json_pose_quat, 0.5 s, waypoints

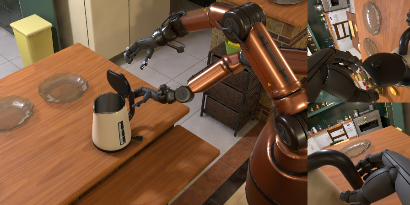R 695 167 123, 34 88 -34, 93 -37 -1, 43, tips 13 9 105, 18 67 106, 3 63 105, -10 64 102. L 653 184 335, -5 75 -66, -99 4 12, 54, tips 13 -6 105, 18 -72 106, 3 -73 105, -10 -73 102. Camera -172 999 1131, 51 -57 -65, -73 -68 2
{"right": {"position": [0.695, 0.167, 0.123], "rotation": [0.325, -0.678, -0.460, -0.472], "gripper": 0.043, "thumb": [0.013, 0.009, 0.105], "index": [0.018, 0.067, 0.106], "middle": [0.003, 0.063, 0.105], "ring": [-0.010, 0.064, 0.102]}, "left": {"position": [0.653, 0.184, 0.335], "rotation": [0.256, -0.612, 0.676, 0.322], "gripper": 0.054, "thumb": [0.013, -0.006, 0.105], "index": [0.018, -0.072, 0.106], "middle": [0.003, -0.073, 0.105], "ring": [-0.010, -0.073, 0.102]}}

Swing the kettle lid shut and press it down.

{"right": {"gripper": 0.026, "thumb": [0.013, 0.018, 0.105], "index": [0.018, 0.056, 0.106], "middle": [0.003, 0.053, 0.105], "ring": [-0.010, 0.054, 0.102]}, "left": {"position": [0.688, 0.173, 0.304], "rotation": [0.300, -0.580, 0.657, 0.376], "middle": [0.003, -0.072, 0.105], "ring": [-0.011, -0.073, 0.102]}}
